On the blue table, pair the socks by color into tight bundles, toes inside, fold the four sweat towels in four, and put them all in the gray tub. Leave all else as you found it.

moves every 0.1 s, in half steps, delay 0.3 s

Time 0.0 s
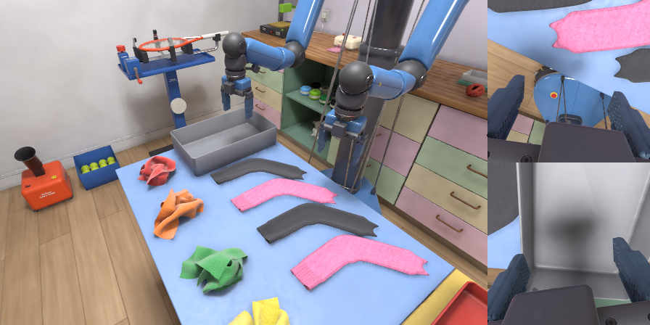C538 R493616469500600500423500564094e548581522 L567620406500600500423500564094e627581455

hold
B501501499
B505504497
B509508494
B514513490
B518517487
B522520485
B525523483
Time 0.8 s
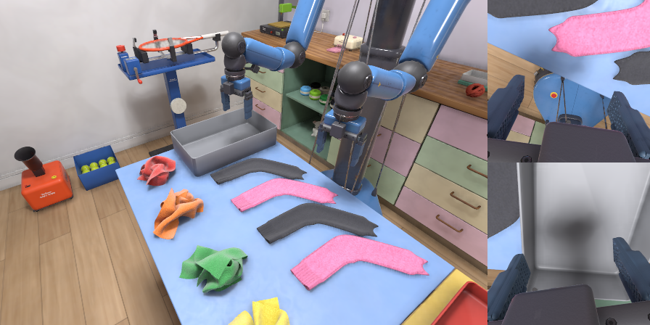C538 R492615466500600500425500566094e548581518 L564620402500600500425500566094e626581450

B528525481
B530527479
B532528478
B534530477
B535531476
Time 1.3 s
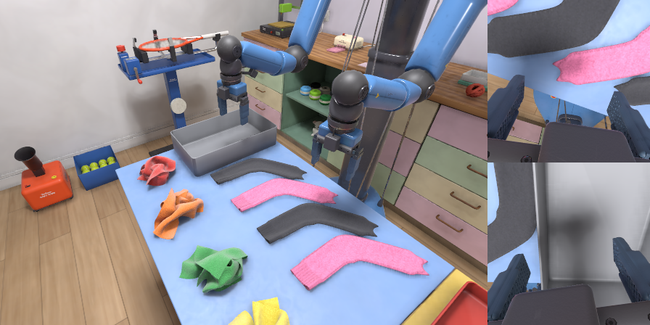C538 R488615455500600500430500571094e548581504 L555620386500600500430500571094e621581431

B535531476
B534530476
B533529477
B531527479
B528525480
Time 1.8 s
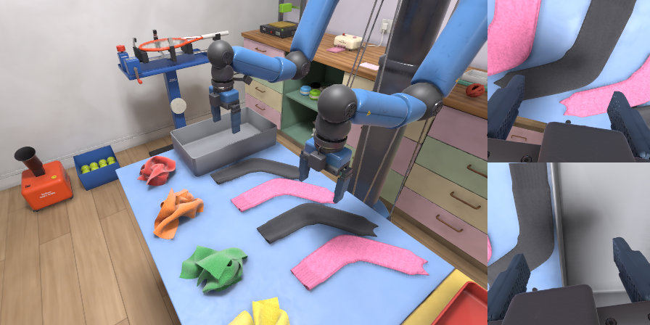C538 R482616443500600500437500578094e546581486 L542620367500600500437500578094e612581406

B525523482
B523521484
B519517487
B515513490
B510510493
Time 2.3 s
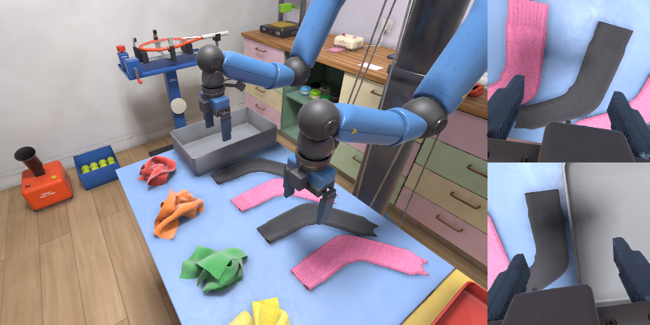C538 R477616434500600500442500582094e543581472 L532620355500600500442500582094e603581387

B506506495
hold
hold
hold
hold
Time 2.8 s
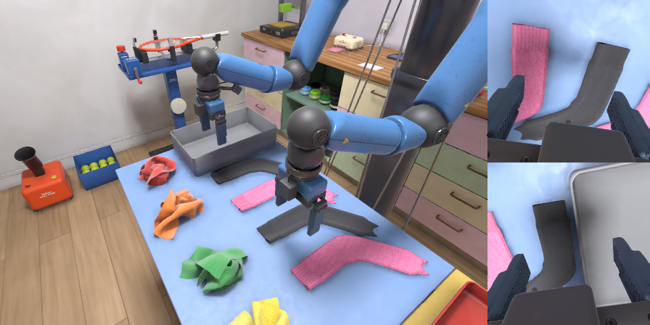C538 R474616431500600500444500583094e542581467 L528620351500600500444500583094e600581381

hold
hold
hold
hold
hold
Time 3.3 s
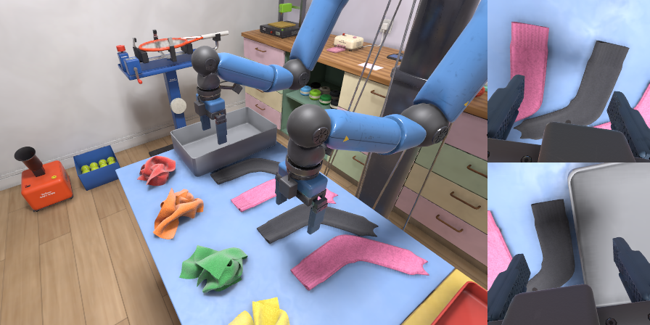C538 R475616432500600500444500583094e542581467 L528620351500600500444500583094e600581381

R501502499500492500495 L503502520500498500495
R501506496500486500490 L505504538500496500490
R500508494500482500500 L508506549500496500500
R501508493500478500491 L510506559500494500486
R501508493500476500500 L508506566500494500500
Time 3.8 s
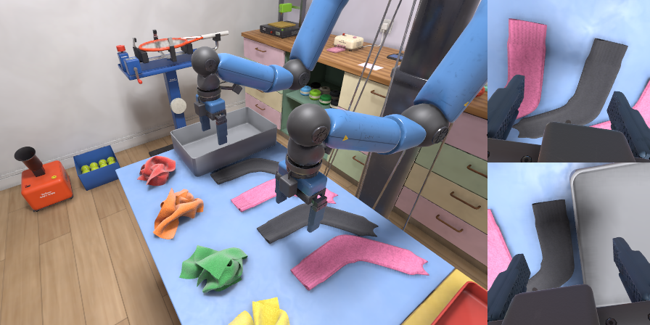C538 R475617431500600500438500579084e542581467 L529621357500600500443500582086e601581383

R503508494500476500495 L510508571500494500495
R503508491500474500500 L511508575500494500500
R503510491500472500495 L511510578500492500495
R501512490499470501500 L513510579501492501500
R501512490500470500495 L513510579501492501496
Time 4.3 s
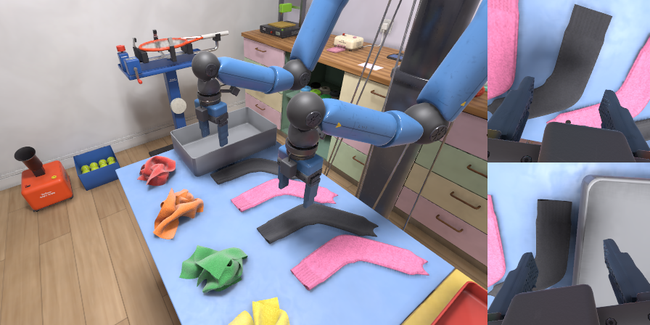C538 R475619429500600500421500562069e542581467 L532623376500600499438501578069e607584390

R503512491500468500500 L511510580501492499500
R503512491500468500495 L510510579501492499495
R503514491500470500500 L511512575500492500500
R501514493500470500495 L511512569501492501495
R503516494500468500500 L510512562501492501500
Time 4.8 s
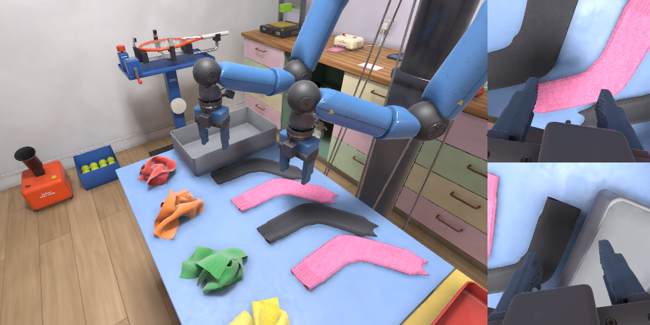C538 R476623426500600500406500535059e543581466 L535626398500600499432501573060e612586396

R503516494499470501496 L510512556500490500495
R501516496499472501500 L508514549501490499500
R501516496500472500497 L506514539503492500500
R503520497500472500500 L505516532501490501500
R501522499500470500500 L506520528500490500495
